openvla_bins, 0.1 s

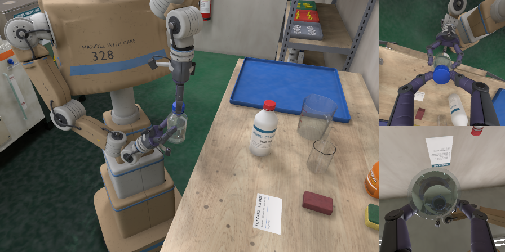R -41 -16 832, 68 -47 -56, 16 -65 75, 50, tips 0 -41 146, 0 25 146. L -32 -63 783, -9 77 63, -4 -64 77, 28, tips 0 22 145, 0 -23 146. Camera 690, 1 -79 -61

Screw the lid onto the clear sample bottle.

128 128 128 128 128 128 72 128 128 128 128 128 128 128 129 128 124 159 156 26 128 128 128 128 128 128
